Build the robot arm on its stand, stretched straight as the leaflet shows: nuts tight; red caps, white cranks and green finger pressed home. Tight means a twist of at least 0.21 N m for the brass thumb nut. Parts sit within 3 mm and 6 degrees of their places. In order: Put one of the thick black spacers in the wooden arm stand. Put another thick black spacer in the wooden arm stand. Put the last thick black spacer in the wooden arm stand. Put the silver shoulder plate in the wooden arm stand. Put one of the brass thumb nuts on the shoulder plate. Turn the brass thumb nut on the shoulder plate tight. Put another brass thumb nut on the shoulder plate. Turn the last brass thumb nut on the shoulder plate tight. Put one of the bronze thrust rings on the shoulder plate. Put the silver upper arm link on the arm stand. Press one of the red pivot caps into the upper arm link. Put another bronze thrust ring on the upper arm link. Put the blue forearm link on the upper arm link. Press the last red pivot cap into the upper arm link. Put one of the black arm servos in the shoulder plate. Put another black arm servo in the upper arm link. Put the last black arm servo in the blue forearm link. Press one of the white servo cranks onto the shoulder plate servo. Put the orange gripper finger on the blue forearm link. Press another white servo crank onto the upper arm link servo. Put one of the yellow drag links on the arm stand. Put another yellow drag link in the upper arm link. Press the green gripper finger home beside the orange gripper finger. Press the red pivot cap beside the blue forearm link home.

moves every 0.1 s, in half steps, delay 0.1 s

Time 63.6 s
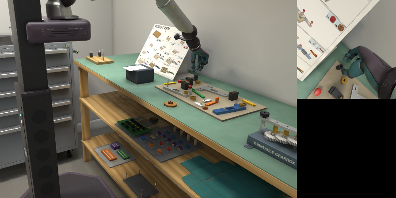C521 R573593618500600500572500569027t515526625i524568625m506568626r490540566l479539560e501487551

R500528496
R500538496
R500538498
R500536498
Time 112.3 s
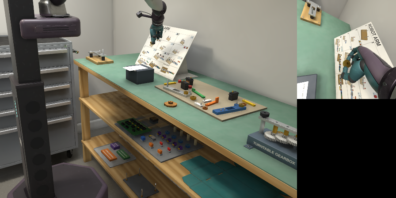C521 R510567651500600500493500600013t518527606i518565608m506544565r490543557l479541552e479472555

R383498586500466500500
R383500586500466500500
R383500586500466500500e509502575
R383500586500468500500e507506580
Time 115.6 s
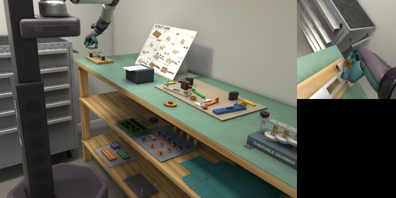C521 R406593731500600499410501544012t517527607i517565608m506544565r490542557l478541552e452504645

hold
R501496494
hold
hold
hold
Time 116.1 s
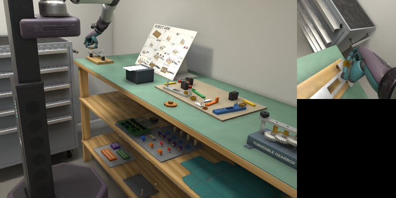C521 R407593731500600499410501544012t517527607i517565608m506544565r490542557l478541552e453504645

R498504496
R498510496502498498500
R498514496e498520500
R498510496e500516498
R498508496502500500500e500514500
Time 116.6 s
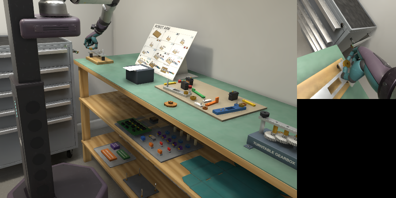C521 R406595731501600499410502543012t517527607i517565608m506544565r490542557l478541552e453505645

R500506498
R500506498
R500504498
R500502498
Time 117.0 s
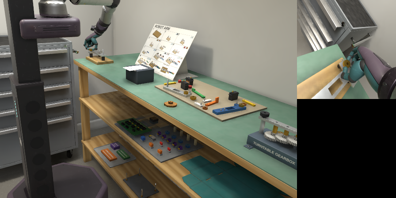C521 R406596731501600500410501543013t517527607i517565608m506544565r490542557l478541552e453506645

Rr500500501
Rt500503498r499500500l501500500
Rt500504498i501494498m500501499l501500499
Rt500505498i501493498r500501499
Ri501492497m500501498r500501499l500500499
Rt500503499i501496499m500500499
Rt500500499i500499500m500499501r500499501l500500501
Rt500498500i500502500r500499501
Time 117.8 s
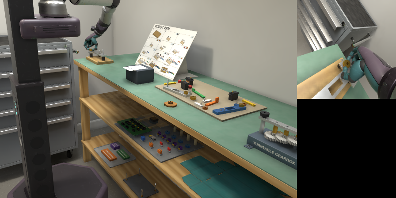C521 R406596731501600500410501543013t518527607i518565608m506545563r490543557l478541551e453507645

Rt499495501i499504500
Rt499493500i499507500m500500503r500500502l500500501
Rt499495500i499506500m500499506r500499504l501498503
R500498496t500499500m500500506l500499502
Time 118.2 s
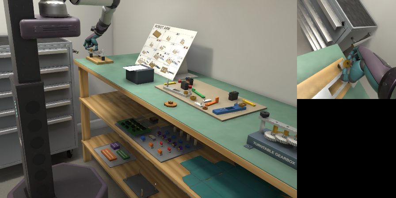C521 R406597731501600500410501543021t517521607i517571608m506544566r490542559l478541553e453507645

Rt500501500i500501500m500500506r500500504l501498503
Rr500501503l501498503
Rm500500503r500500502
R500490498r500500502l500500502
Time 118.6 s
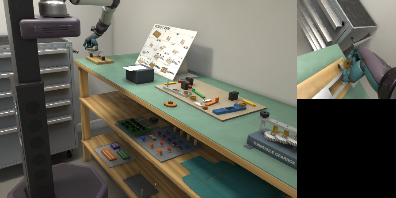C521 R406597731501600500410501543022t517521607i517573608m506544573r490542563l479538557e453507645

R500476498500500502500
R504470496r500499501l500500501
R511476489r500499501l500500501
R512490486500500502500
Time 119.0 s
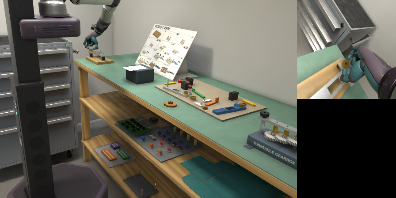C521 R407594731501600500410501543022t517521607i517573608m506544574r490541565l479538558e453505644

R511502489r500499501l500501501
R505508495
R502510498
R506510501
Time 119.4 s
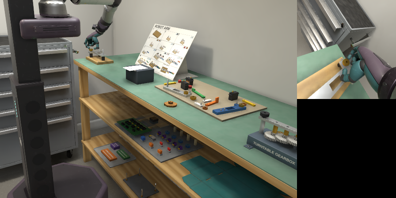C521 R408594729500600500410500543022t517521607i517572607m506544574r490540566l478539559e455505643

R517508510
R531506510
R541506505
R541504491
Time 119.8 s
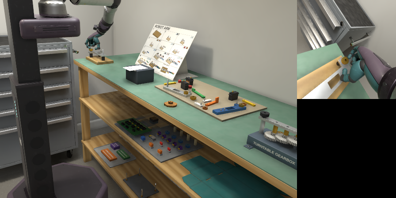C521 R410595731499600500410499543023t517521607i516575608m506544574r490540566l478539560e454507643

R537502473i500496500
R521502459i501494500
R502502451
R482504452i501494499
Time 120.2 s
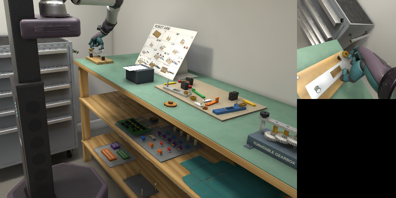C521 R417594729500600501411499545022t517521607i516573608m506544574r490540566l478539560e457506641

R466504464
R460504483
R458504503i500502501
R466502518i499505502
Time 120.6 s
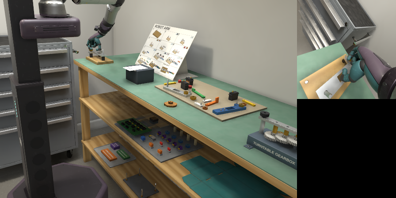C521 R412595724500600500410500544018t517521607i518566606m506544574r490540566l478539560e460504638

R476500533i499508503
R495500541i497511504
R517500544i497511504
R539500540i497511504
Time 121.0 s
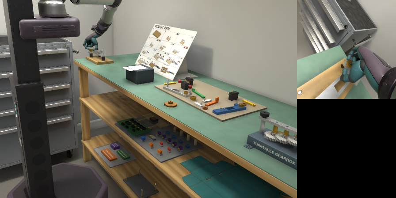C521 R407595727499600500409499542021t517521607i518572607m506544574r490540566l478539560e456505642

R542502515i498504502
R539498491i499500500
R531496472i499498500
R518498462i500496499
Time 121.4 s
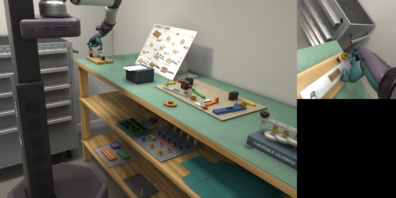C521 R414595731500600500410500544026t517521607i515580610m506544574r490540566l478539560e455507643

R501498454i500492498e529490474
R480500454i501491497e522490479
R461502458i501492497e511494489
R453502479i500498499
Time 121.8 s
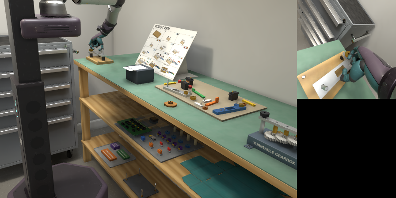C521 R416595725500600500411500545021t517521607i517571607m506544574r490540566l478539560e460505639

R458502501
R464502518
R477502531i499504502
R494502535i498505503
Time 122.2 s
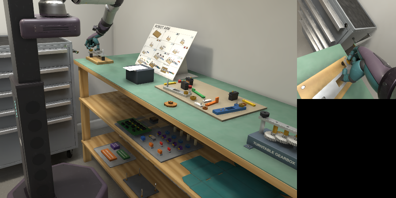C521 R409595726500600500410500544019t517521607i518568605m506544574r490540566l478539560e458504640

R510502533i498506504
R525504525i498506504
R535504510i498506504
R539506493i498506503
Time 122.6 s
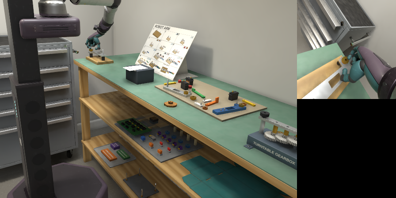C521 R411594731499600500410499543021t517521607i517571606m506544574r490540566l478539560e454507643

R536506478i498504503
R524508465
R509508457
R491510457i499497502
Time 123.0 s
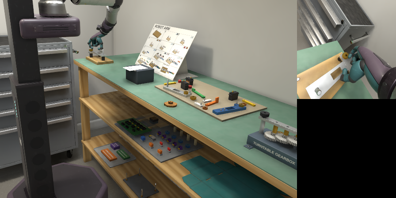C521 R415594729499600501410499544024t517521607i516578608m506544574r490540566l478539560e457507641

R474510465i500496502
R463510480i500495501
R459510495i500494501
R465510512
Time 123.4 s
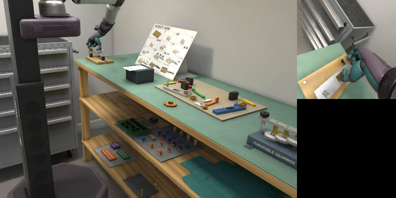C521 R412594725499600501410499544022t517521607i517573608m506544574r490540566l478539560e460504639

R475508527
R492506533
R510506535i498506503
R527506525i498507503
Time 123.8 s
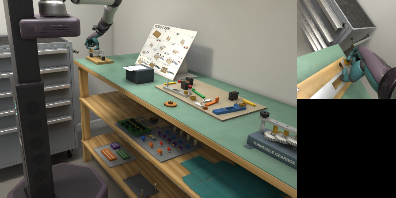C521 R409595729499600500410499543019t517521607i517567607m506544574r490540566l478539560e456505642

R537506510i498508503
R539506493i498508503
R536508478i498506503e524508479
R524508465e529498474
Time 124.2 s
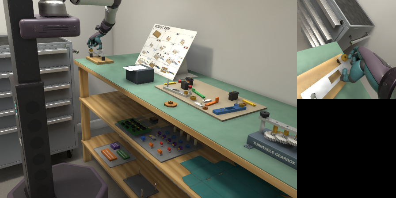C521 R413594730499600500410499543023t517521607i516575607m506544574r490540566l478539560e455507643

R509510459i499500502e529492472
R491510457i500496502e520488484
R473510463i500495502e509488493
R463510478i500494501e495494507
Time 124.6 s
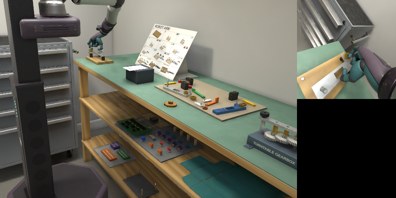C521 R415594726499600501410498544025t517521607i516579608m506544574r490540566l478539560e460506639

R459512495i500494501e484502514
R465510512i500496501
R475508527
R485506528
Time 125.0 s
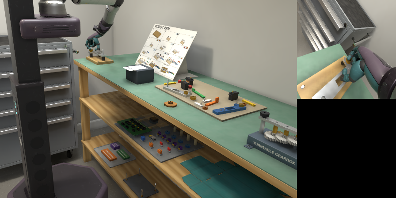C521 R410595726499600500410499544019t517521607i517567607m506544574r490540566l478539560e459505640

Ri498506503
R499506510i498507503
Ri498508503
Ri498509503
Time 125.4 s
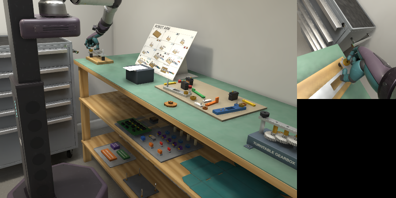C521 R408595729499600500410499543019t517521607i517568606m506544574r490540566l478539560e455506643

Ri498509503
Ri498509504
Ri498510504
hold
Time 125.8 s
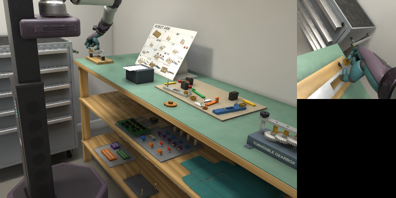C521 R409595729499600500410499544020t517521607i517570606m506544574r490540566l478539560e455507643

Ri497510504
R505506505i497510504
R516506514i497510504
R530506513i497510504
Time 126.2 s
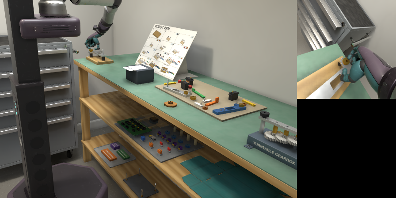C521 R409595730499600500410499543022t517521607i517572607m506544574r490540566l478539560e455507643

R538508501
R537508486
R531510472i498504504
R516510462i499500503
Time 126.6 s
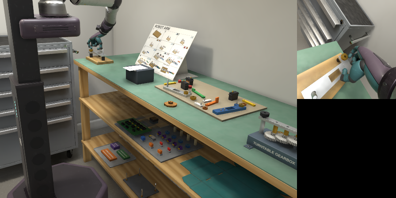C521 R414594730499600501410499543026t517521607i515581608m506544574r490540566l478539560e455508642

R499512454i500495502
R479514456i500492501
R466512466i500492501
R460512485i500492501
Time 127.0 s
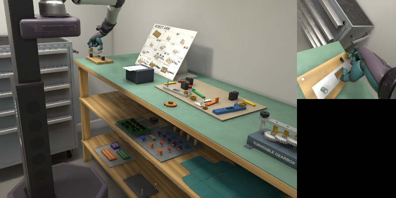C521 R414594726499600501410498545025t517521607i515579609m506544574r490540566l478539560e460505638

R460512501i500493500
R470510518
R481508528
R500506534i499504502
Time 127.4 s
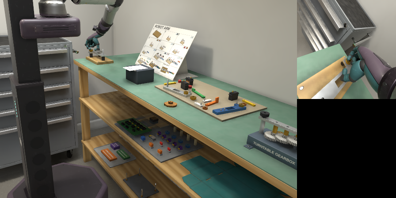C521 R409595726499600500410499544019t517521607i517566606m506544574r490540566l478539560e458505640

R516506532i498506503
R530506519i498507503
R539506505i498508503
R539506485i498507503
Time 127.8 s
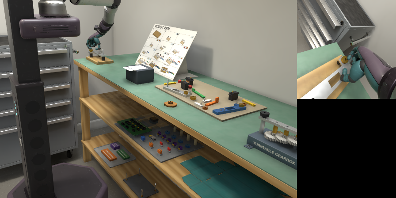C521 R411595731499600500410499543020t517521607i517570607m506544574r490540566l478539560e454507643

R533508472
R520508461
R501510456
R483510460i500497502e518494484
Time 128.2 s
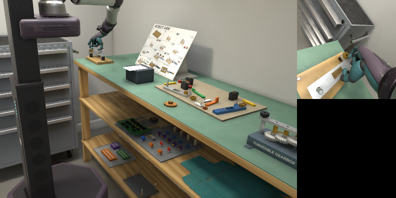C521 R415595728499600501410499544024t517521607i516578608m506544574r490540566l478539560e457506641

R468510470i500496502
R462510484i500495501
R460510503i500495501
R468508520
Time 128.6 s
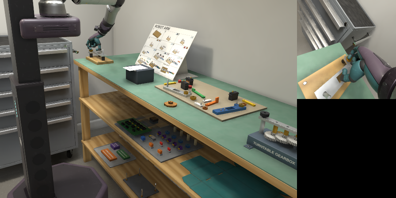C521 R412595725499600501410499544022t517521607i517572608m506544574r490540566l478539560e460505639

R479508531
R500506534i499505503
R518506532i498506503
R533506520i498507503
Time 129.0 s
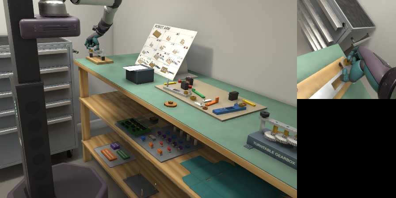C521 R409595729499600500410499543019t517521607i517568606m506544574r490540566l478539560e455507642

R541506505i498507503
R539506485i498506503
R533508470
R518508462i499502503
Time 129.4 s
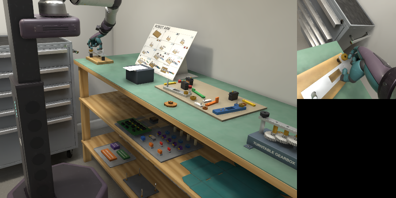C521 R414595730499600500410499543023t517521607i516576608m506544574r490540566l478539560e455508643

R501510456i499499502
R483510460i500497502
R468510470i500496502
R460510487i500495502
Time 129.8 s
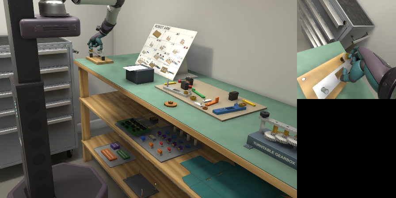C521 R414595725499600501410499544024t517521607i516577608m506544574r490540566l478539560e460505639

R460510503i500495501
R468508518
R481508528
R500506534i499506503
